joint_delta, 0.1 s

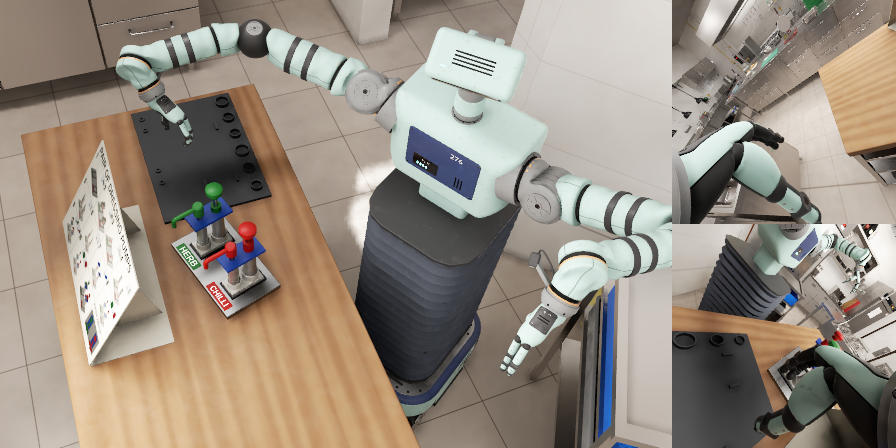R joints 50 96 -59 54 -86 128 16, 348 -597 192, 0 0 -100, 0 100 0, 60, tips 13 2 104, 18 75 105, 4 75 105. L joints 14 114 13 113 125 -80 56, 417 374 366, 0 0 -100, -100 0 0, 81, tips 13 10 103, 18 -89 104, 3 -90 105. Torso joints 288. Base. Camera 1137 425 1544, -49 -33 -81, -62 78 6

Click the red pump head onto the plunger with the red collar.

R410544493530580449465500t500500500m500500500 L495505500498500507496500 B500500500
